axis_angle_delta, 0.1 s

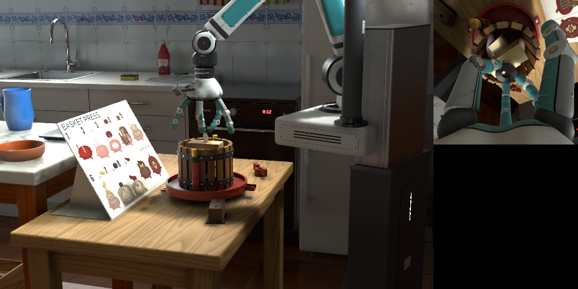R 389 250 213, 1 0 -100, 35 -94 1, 36, tips 0 -25 147, 89 -29 145, 15 22 147, -14 21 146, -89 -29 145. Base. Camera -782 1650 578, 61 -76 -23, -78 -62 -2

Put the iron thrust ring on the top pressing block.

position: 0.0 -0.1 -0.9; rotation: 0.16 -0.99 -0.02 0.7; gripper: 2.0; thumb: 0.0 1.3 -0.6; index: 0.0 0.0 0.0; middle: -0.7 -1.1 -0.5; ring: 0.7 -0.9 -0.5; little: -0.1 -0.1 0.0
